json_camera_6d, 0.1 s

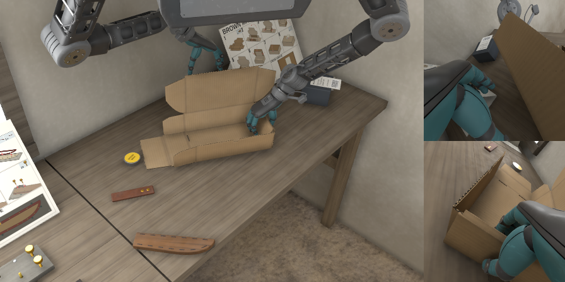R 177 -38 1500, -1 77 64, -96 17 -21, 28, tips 16 27 123, 21 69 125, 4 70 125, -12 68 121. L -23 -246 1440, -1 78 62, -94 21 -27, 94, tips 15 8 124, 21 -101 126, 4 -101 126, -12 -101 122. Base. Camera 966, 1 -76 -65
{"right": {"position": [0.177, -0.038, 1.500], "rotation": [0.270, 0.621, -0.736, -0.963, 0.165, -0.213], "gripper": 0.028, "thumb": [0.016, 0.027, 0.123], "index": [0.021, 0.069, 0.125], "middle": [0.004, 0.070, 0.125], "ring": [-0.012, 0.068, 0.121]}, "left": {"position": [-0.023, -0.246, 1.440], "rotation": [0.338, 0.589, -0.734, -0.941, 0.207, -0.268], "gripper": 0.094, "thumb": [0.015, 0.008, 0.124], "index": [0.021, -0.101, 0.126], "middle": [0.004, -0.101, 0.126], "ring": [-0.012, -0.101, 0.122]}, "base": [0.000, 0.000, 0.000]}

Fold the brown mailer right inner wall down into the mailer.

{"right": {"position": [0.177, -0.036, 1.503], "rotation": [0.267, 0.622, -0.736, -0.964, 0.163, -0.211], "gripper": 0.013, "thumb": [0.019, 0.062, 0.108], "index": [0.020, 0.047, 0.118], "middle": [0.004, 0.058, 0.121], "ring": [-0.012, 0.064, 0.120]}, "left": {"position": [0.002, -0.246, 1.447], "rotation": [0.291, 0.588, -0.755, -0.957, 0.178, -0.230], "gripper": 0.093, "thumb": [0.015, 0.007, 0.124], "index": [0.021, -0.101, 0.126], "middle": [0.004, -0.101, 0.126], "ring": [-0.012, -0.102, 0.122]}, "base": [0.000, 0.000, 0.000]}
